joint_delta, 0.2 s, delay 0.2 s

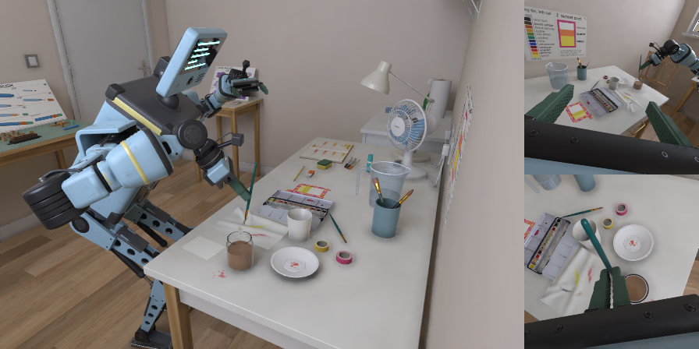R joints 131 85 -72 123 -91 74 23, 510 -379 189, 58 18 -80, 29 -96 -1, 6. L joints 48 82 25 133 -51 45 -19, 418 236 342, 48 -86 -19, -88 -48 -6, 110. Torso joints 241. Base. Camera 674 -1133 573, -14 91 -39, 99 15 -1

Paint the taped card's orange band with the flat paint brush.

R419580461495510393371494 L500500500500500500501500 B500500500
